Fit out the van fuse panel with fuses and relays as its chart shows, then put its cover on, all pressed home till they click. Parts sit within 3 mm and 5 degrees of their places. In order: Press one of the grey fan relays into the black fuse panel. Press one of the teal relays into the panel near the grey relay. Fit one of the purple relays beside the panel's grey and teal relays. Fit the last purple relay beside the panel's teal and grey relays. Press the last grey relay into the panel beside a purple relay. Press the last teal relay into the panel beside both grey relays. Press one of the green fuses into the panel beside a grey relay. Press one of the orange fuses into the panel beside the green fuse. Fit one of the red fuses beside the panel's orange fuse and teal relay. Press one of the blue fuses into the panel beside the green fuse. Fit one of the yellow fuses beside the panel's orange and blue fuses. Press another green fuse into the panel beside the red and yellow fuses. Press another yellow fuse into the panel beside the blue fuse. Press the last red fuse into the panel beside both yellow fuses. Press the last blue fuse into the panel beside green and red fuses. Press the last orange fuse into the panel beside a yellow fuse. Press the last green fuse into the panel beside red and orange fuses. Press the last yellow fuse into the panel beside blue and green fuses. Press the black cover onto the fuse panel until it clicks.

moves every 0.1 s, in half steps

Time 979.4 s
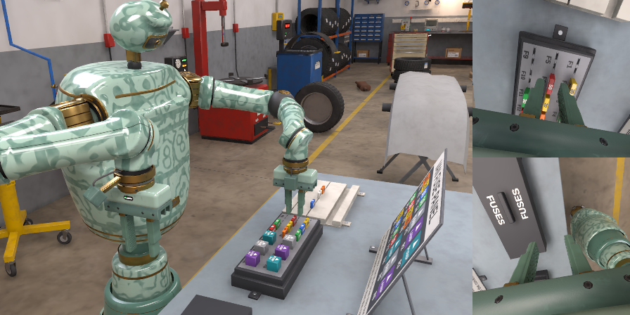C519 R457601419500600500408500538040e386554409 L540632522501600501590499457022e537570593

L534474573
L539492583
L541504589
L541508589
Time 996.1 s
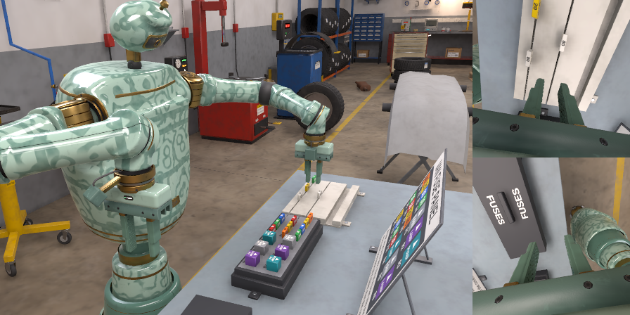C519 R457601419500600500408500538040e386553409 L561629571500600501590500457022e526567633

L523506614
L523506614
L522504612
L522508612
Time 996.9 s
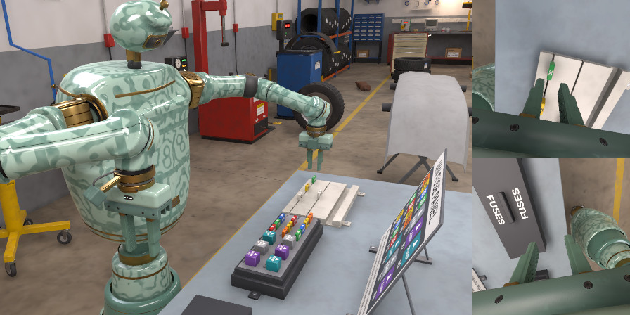C519 R457601420500600500408500538040e386553409 L569635613500600501590500457022e511564652

L502528513
L499510503
hold
hold
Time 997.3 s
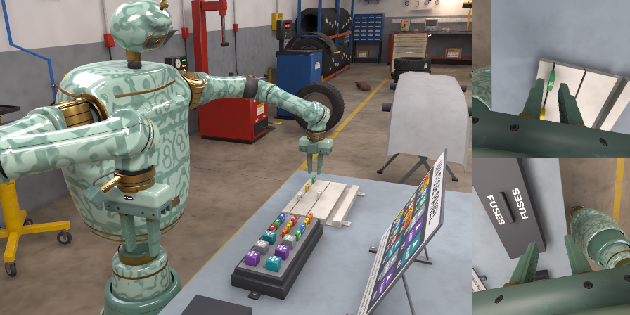C519 R457601419500600500408500538040e386553409 L569639614500600501590500457022e511565652

L500498500
hold
L500506500499500498500
L499520498
L497528499
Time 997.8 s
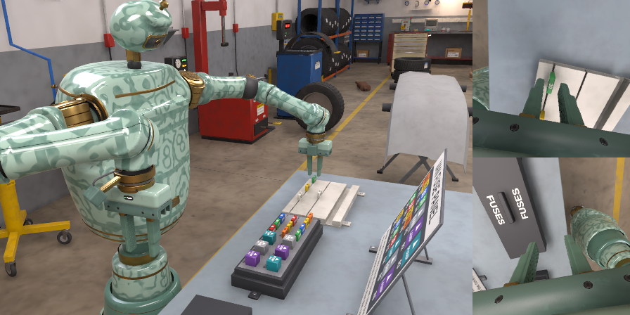C519 R457601420500600500408500538040e386553409 L569642614501600501590500457022e511565651

L497528499
L498522501
L500514500
L500506500
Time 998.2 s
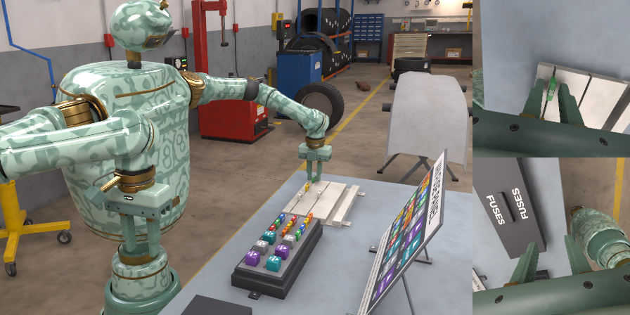C519 R457601420500600500408500538040e386553409 L569646614501600501590500457022e512567651

hold
hold
L500500500500500500478
hold
hold
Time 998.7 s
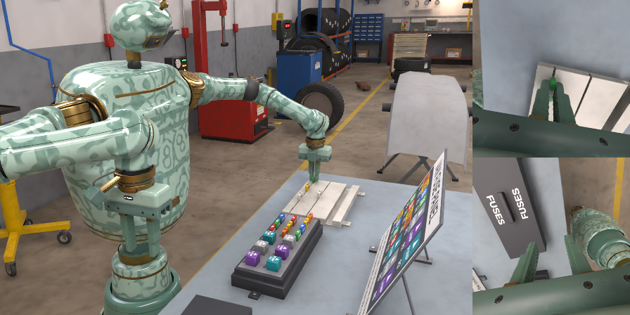C519 R457601419500600500408500538040e386553409 L569646614501600501590500457008e512567650

hold
L498492501
L498470501
L498444496
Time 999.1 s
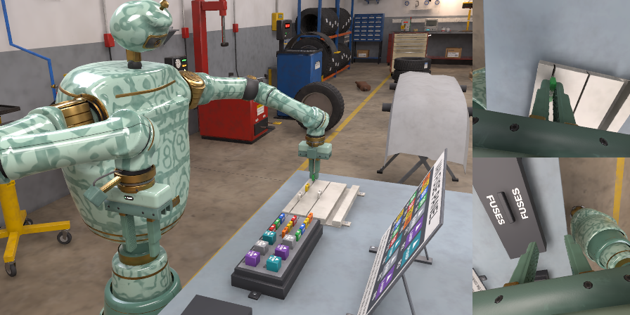C519 R458601420500600500408500538040e386553409 L569642614501600501590500457007e511566651

L496428487
L491426473
L485436447
L476454425e521492483
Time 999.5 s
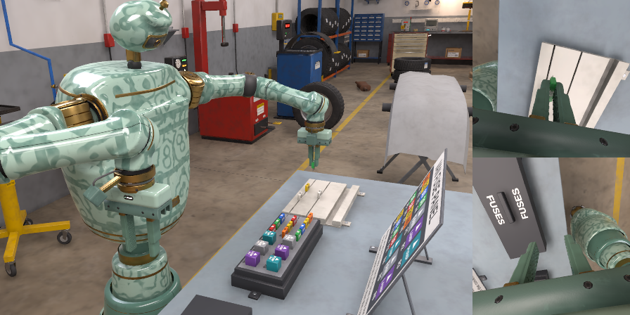C519 R457601420500600500408500538040e386553409 L567628606501600501590499457007e511563652

L472472407
L468486400
L466494394
L466496394
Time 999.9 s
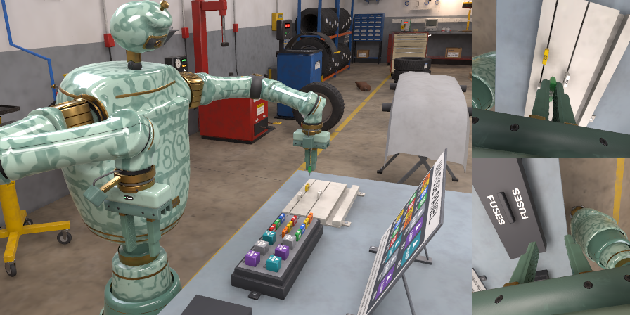C519 R457601419500600500408500538040e386554409 L560626585501600501590499457007e518564645

L467494392
L468494393
L467496392
L465496392
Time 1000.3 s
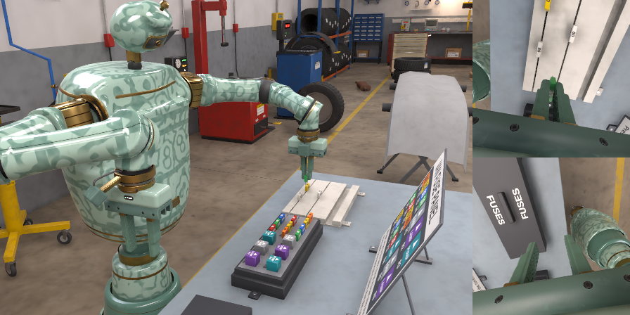C519 R457601419500600500408500538040e386554409 L554625563501600501590500457007e527566632

L465496392
L468494395
L468496395
L468502400
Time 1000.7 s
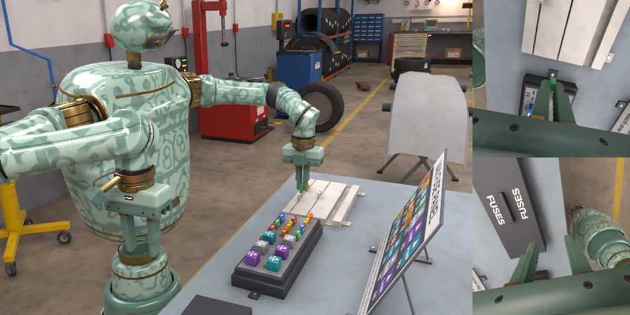C519 R457601419500600500408500538040e386554409 L547624540501600501590500457007e534567613

L471518409
L475534427
L485546456
L494546483
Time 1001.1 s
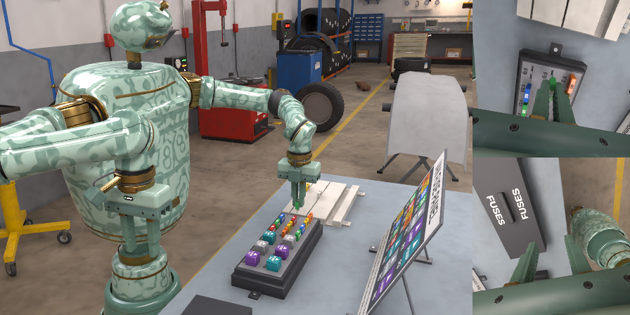C519 R457601419500600500408500538040e386554409 L543632527501600501590500457007e536571599

L499530498
hold
hold
L498500501
L498506501
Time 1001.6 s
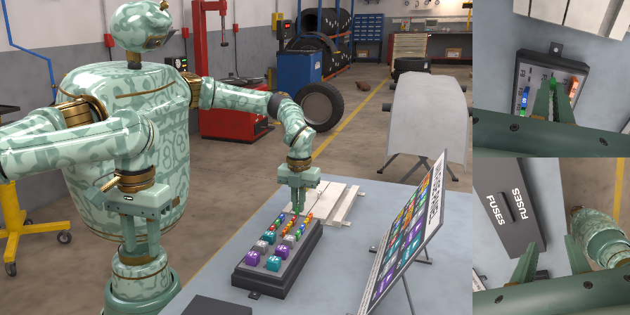C519 R457601419500600500408500538040e386554409 L543634527501600501590499457007e536573598

L499510503501500502500
L501514502
L500518500
L500518500
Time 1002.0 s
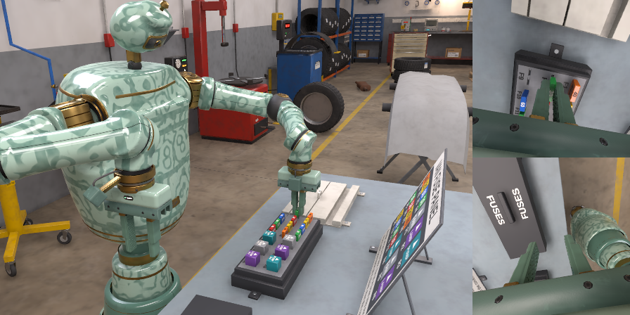C519 R457601419500600500408500538040e386554409 L543637527500600501590500457007e536575598

L498520501
L498524501
L498526501
hold
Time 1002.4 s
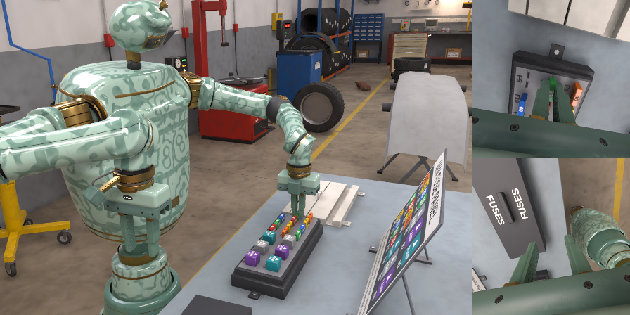C519 R457601420500600500408500538040e386554409 L543639527501600501590500457007e535576598

L499512503
L499506503
L499498503
hold
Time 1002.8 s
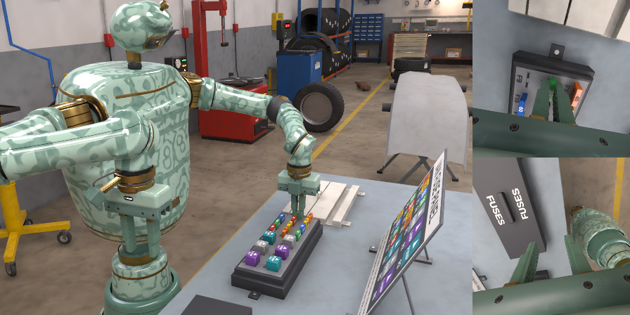C519 R458601419500600500408500538040e386554409 L543639527500600501590500457007e535576598

L498496501
hold
hold
L498498501
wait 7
L498498501500500500515
hold
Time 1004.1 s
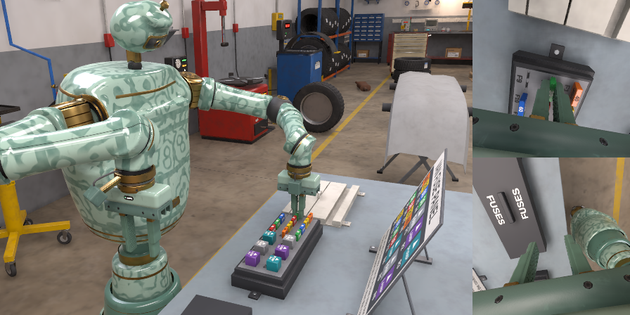C519 R458601419500600500408500538040e386554409 L543639527501600501590500457015e535576598

hold
L500500500
L501494502
L501468506
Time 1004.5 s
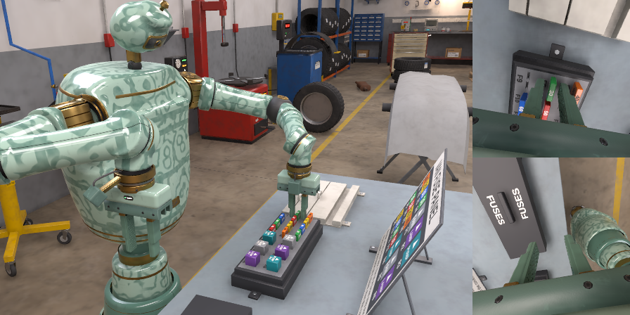C519 R458601419500600500408500538040e386554409 L543639527500600501590500457022e535576598

L503446516
L512444543
L517458572
L524478595
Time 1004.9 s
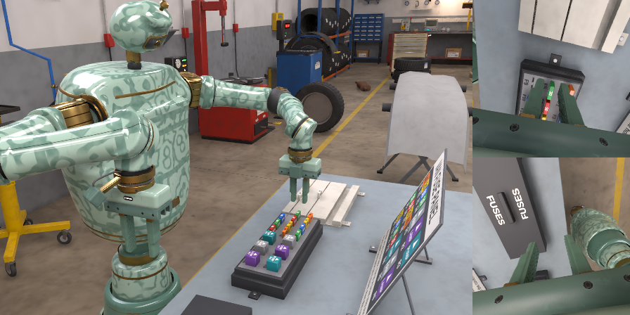C519 R457601419500600500408500538040e386554409 L545629536501600501590500457022e536570607

L528496607
L528506611
L528506611
L527508614
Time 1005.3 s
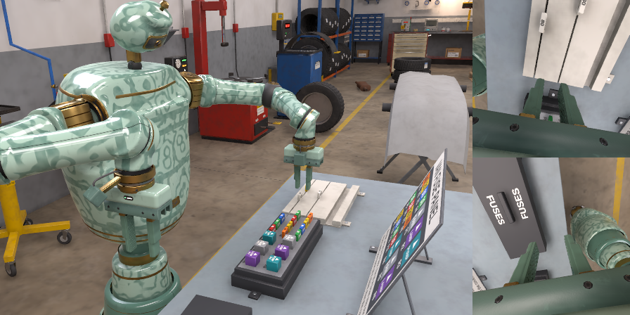C519 R457601419500600500408500538040e386554409 L551629558501600501590500457022e529568627

L527508614
L528508611
L529510608
L527516605
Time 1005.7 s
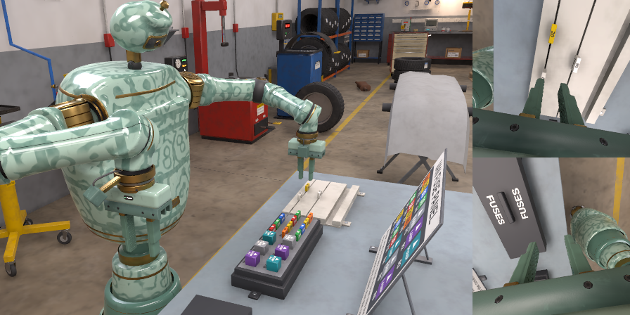C519 R457601419500600500408500538040e386554409 L557631581500600501590500457022e520567642

L523526591
L516538564
L508542534
L502526513
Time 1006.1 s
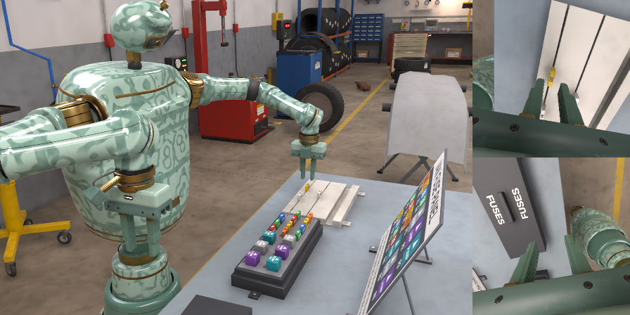C519 R457601420500600500408500538040e386554409 L560638595500600501590500457022e514567648

hold
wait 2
L500500500
hold
L499500498
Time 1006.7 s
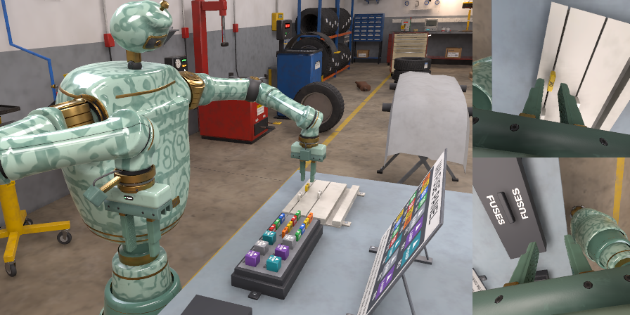C519 R458601419500600500408500538040e386554409 L560639596500600501590500457022e514567648

L499500498
hold
L500500500
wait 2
L498508501
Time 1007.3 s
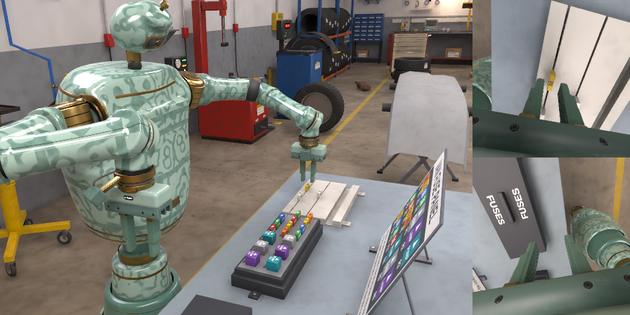C519 R457601419500600500408500538040e386554409 L560639596500600501590500457022e514567648

L498520501
L500528500499500498500
L500528500
L500520500
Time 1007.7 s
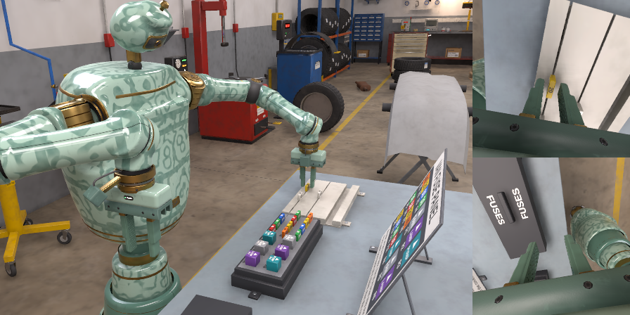C519 R457601419500600500408500538040e386554409 L560645596501600501590500457022e515569647

L498514501
hold
hold
L500500500500500500478
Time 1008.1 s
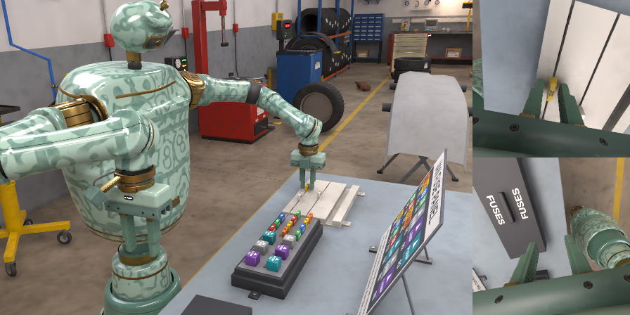C519 R457601419500600500408500538040e386554409 L560646596501600501590500457022e515569647

hold
hold
hold
hold
L500482500
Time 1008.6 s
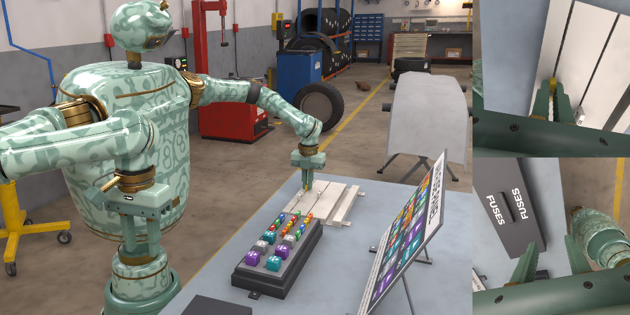C519 R457601419500600500408500538040e386554409 L560646596501600501590500457007e515569647

L500456500
L496434493
L491424482
L482430460
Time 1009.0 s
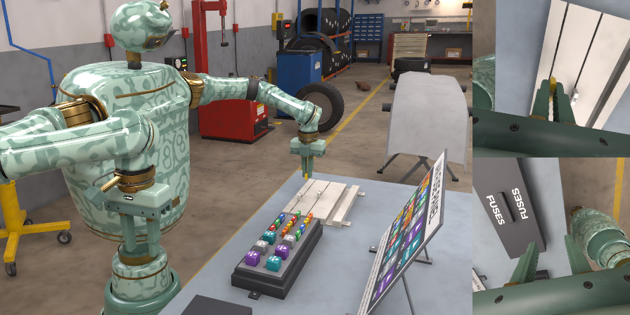C519 R457601420500600500408500538040e386554409 L559632593502600501590499457007e514566649

L474444435
L467462414
L460478401e543504447
L458490396e546504439
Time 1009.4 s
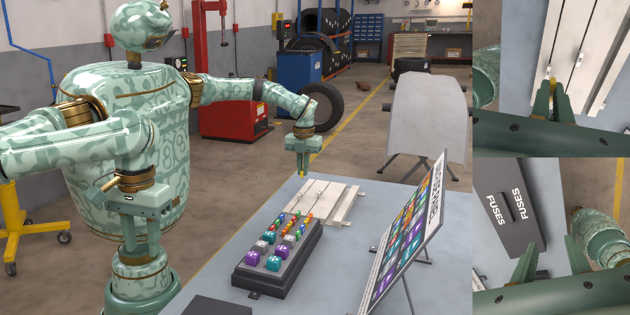C519 R457601419500600500408500538040e386554409 L552626575501600501590499457007e520566641

L457494394e548504430
L458494396
L457494394500500500500
L457494394
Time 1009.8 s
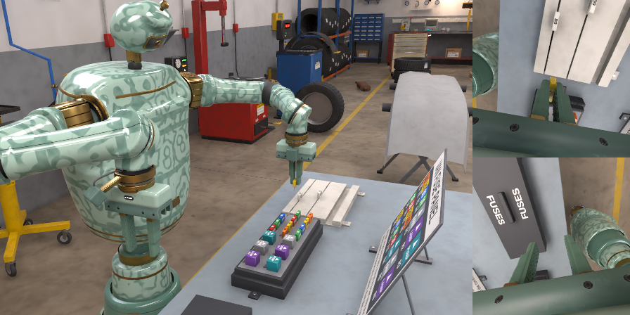C519 R458601419500600500408500538040e386554409 L544625553501600502590499457007e530567625

L456496397
L459506404
L466524417
L475540441
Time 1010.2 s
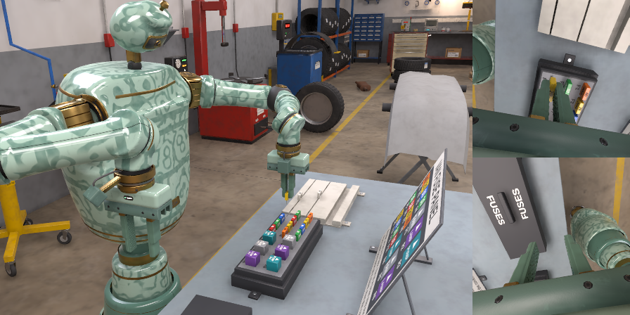C519 R457601419500600500408500538040e386554409 L536628534501600502590500457007e536568607

L488550470
L496540491
L498520501
hold
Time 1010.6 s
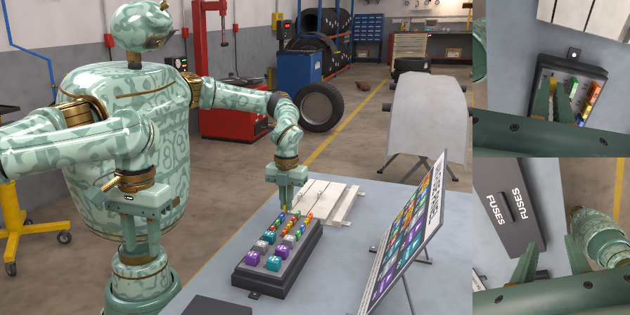C519 R458601420500600500408500538040e386554409 L535634531501600501590499457007e535573602

hold
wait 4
L501498502
hold
hold
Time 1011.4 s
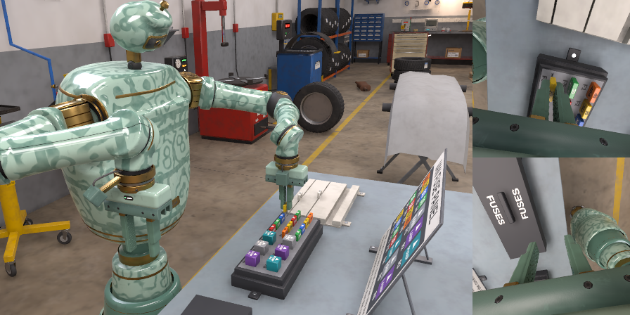C519 R457601419500600500408500538040e386554409 L535634532501600501590499457007e535573603

L498500501
L497506499501500502500
L496512497
L499516498
L500516500
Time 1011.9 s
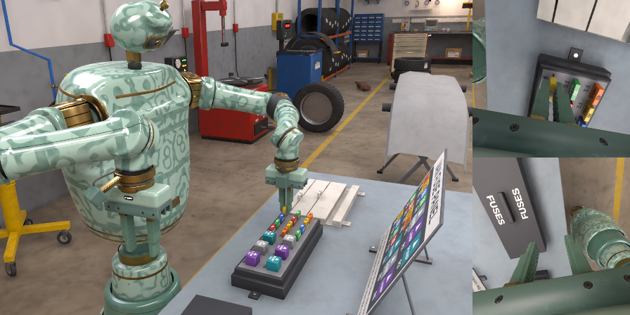C519 R457601419500600500408500538040e386554409 L535636531500600502590500457007e535575602

L500516500
L498520501
L498524501
L498526501
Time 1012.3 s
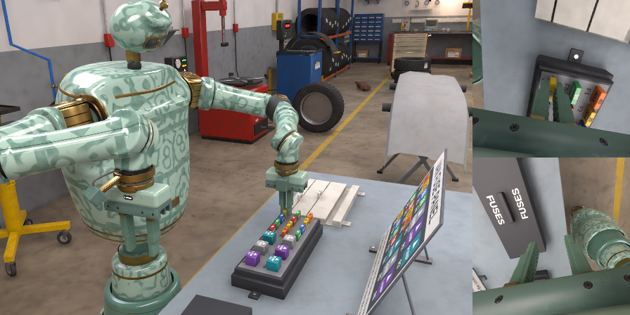C519 R457601420500600500408500538040e386554409 L535639531501600501590500457007e535576602

hold
L498512501
L498506501
L498498501
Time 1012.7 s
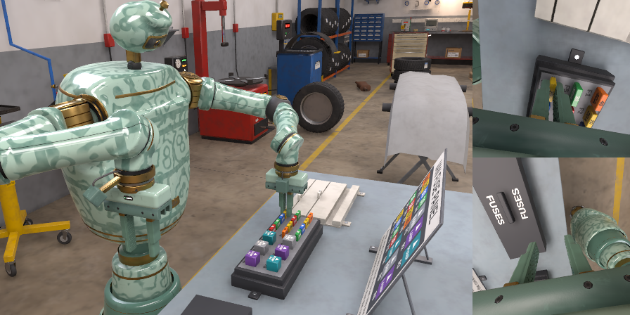C519 R457601419500600500408500538040e386554409 L535639531501600501590500457007e535577602

L498496501
hold
hold
R513512485 L498496501500500500515
R531528467 L498492501
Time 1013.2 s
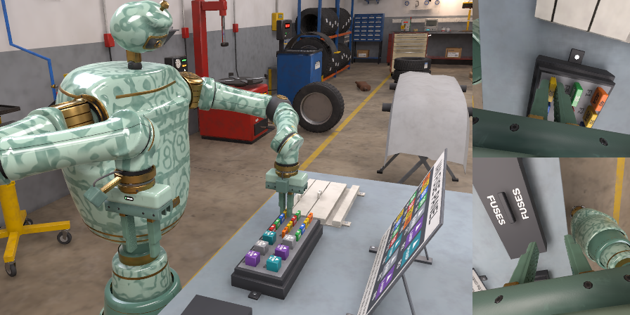C519 R458602418500600500408500538040e387554409 L535639531501600501590500457022e535576602

R547544450 L500474500
R556552441 L502452504
R557558439 L506436517
R551558446 L511434535500500500538
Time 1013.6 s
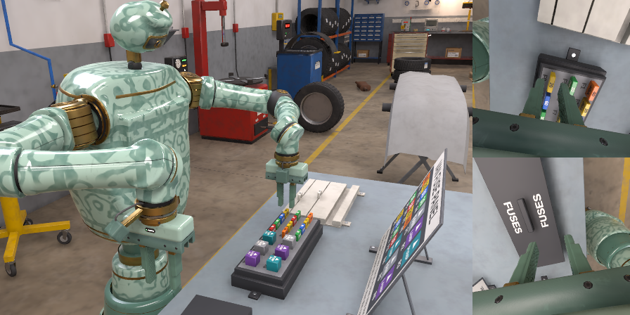C519 R469612407499600500408499538040e397555407 L535631532501600501590500457022e536571604

R541560457 L518444558
R532562466 L523456578
R521558479 L529470591
R508550489 L531478599
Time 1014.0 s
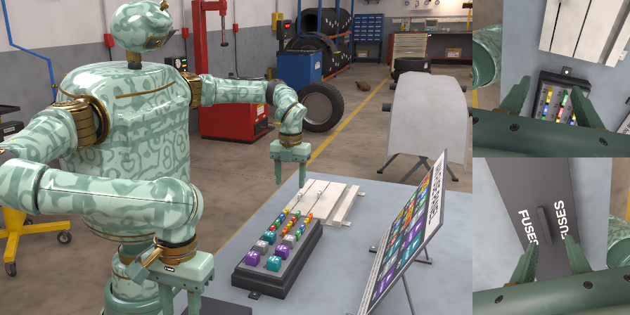C519 R476625400499600500408499538040e405558406 L540621547501600501590499457060e533565618

R501530497 L532480602
L530480601
R500500500 L532480600
R500500500 L531482599
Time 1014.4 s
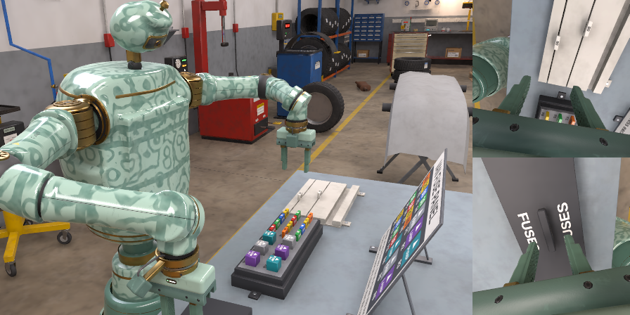C519 R476628399500600500408500538040e405559406 L546617568501600501590500457060e525562636

L533482598
L528482593
L523484578
L518488558
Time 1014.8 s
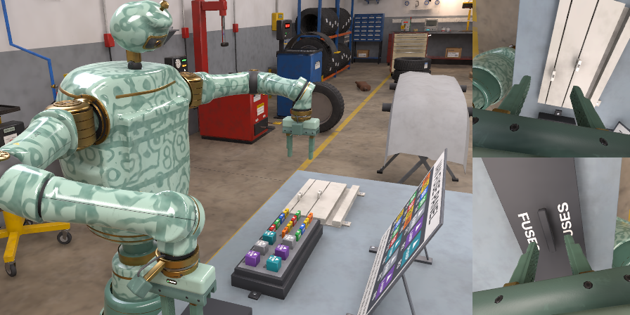C519 R476629399500600500408500538040e406559406 L552613587501600501590500457060e515560648

L511496530
L504498512
hold
hold
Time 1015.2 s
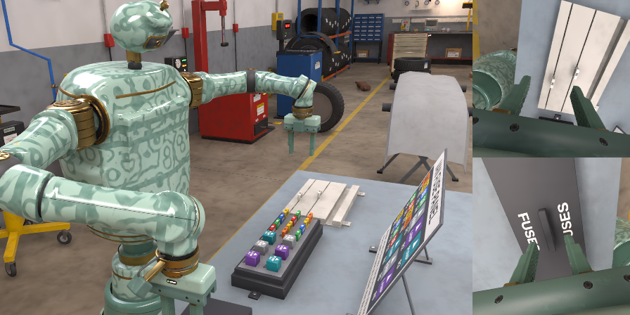C519 R476629399500600500408500538040e406559406 L554613591500600501590500457060e513559650

hold
hold
R502520495
R504540489500498500500
R502546490
